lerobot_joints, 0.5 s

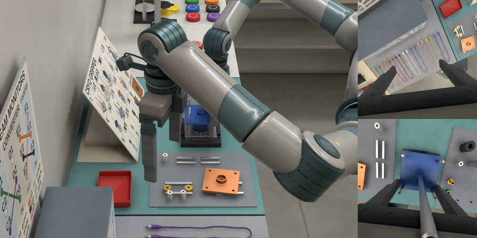R joints 108 27 -111 114 -81 72 62, 534 -93 875, 1 0 -100, 35 -94 0, 104. L joints 162 64 -134 87 -65 116 -163, 452 560 1212, 0 0 -100, 0 -100 0, 128. Torso joints 609. Base. Camera 105 1450 1979, 27 -77 -58, -94 -34 1
{"right_j1.pos": 107.8, "right_j2.pos": 27.4, "right_j3.pos": -111.4, "right_j4.pos": 113.6, "right_j5.pos": -80.9, "right_j6.pos": 71.7, "right_j7.pos": 61.5, "right_grip.pos": 81, "left_j1.pos": 162.4, "left_j2.pos": 64.4, "left_j3.pos": -133.8, "left_j4.pos": 86.7, "left_j5.pos": -64.6, "left_j6.pos": 115.7, "left_j7.pos": -163.2, "left_grip.pos": 100, "t1.pos": 609.1, "forward.pos": 0.0, "left.pos": 0.0, "turn_left.pos": 0.0}

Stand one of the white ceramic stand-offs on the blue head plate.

{"right_j1.pos": 109.2, "right_j2.pos": 27.7, "right_j3.pos": -110.3, "right_j4.pos": 113.6, "right_j5.pos": -79.0, "right_j6.pos": 73.1, "right_j7.pos": 60.9, "right_grip.pos": 93, "left_j1.pos": 162.4, "left_j2.pos": 64.5, "left_j3.pos": -133.8, "left_j4.pos": 86.8, "left_j5.pos": -64.6, "left_j6.pos": 115.7, "left_j7.pos": -163.2, "left_grip.pos": 100, "t1.pos": 609.2, "forward.pos": 0.0, "left.pos": -0.1, "turn_left.pos": 0.0}
